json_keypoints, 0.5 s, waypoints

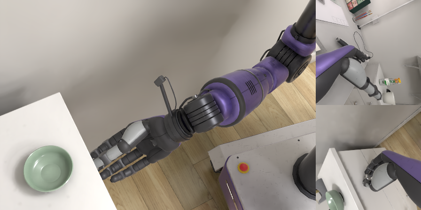R 842 -111 57, 95 29 -12, 3 -49 -87, 26, tips 25 57 216, 37 109 219, 6 109 219, -22 104 213, -48 107 191. L 595 701 227, 71 -69 12, -68 -63 37, 168, tips 26 18 216, 37 -182 218, 7 -183 219, -22 -184 213, -49 -181 180. Camera 851 360 1199, -17 -46 -87, -96 29 4
{"right": {"points": [728.4, -145.0, 72.1, 841.6, -99.4, 77.3, 843.2, -121.8, 37.3], "thumb": [25.3, 56.9, 216.2], "index": [37.0, 109.1, 218.9], "middle": [6.3, 108.8, 218.5], "ring": [-22.3, 104.4, 213.0], "little": [-48.0, 107.0, 190.9]}, "left": {"points": [509.2, 784.4, 211.8, 530.7, 641.8, 261.2, 658.5, 761.1, 192.2], "thumb": [26.2, 18.5, 216.2], "index": [36.9, -182.3, 218.3], "middle": [7.0, -182.9, 219.3], "ring": [-21.9, -184.0, 212.7], "little": [-49.1, -180.7, 180.0]}}

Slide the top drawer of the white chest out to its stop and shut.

{"right": {"points": [721.8, -146.4, 72.2, 834.6, -91.2, 94.4, 837.1, -133.5, 19.5], "thumb": [26.6, 31.0, 217.5], "index": [37.0, 124.3, 218.9], "middle": [7.3, 124.8, 219.5], "ring": [-22.3, 125.5, 213.0], "little": [-47.8, 129.5, 191.0]}, "left": {"points": [509.5, 784.4, 211.4, 531.1, 641.8, 260.8, 658.9, 761.2, 191.9]}}
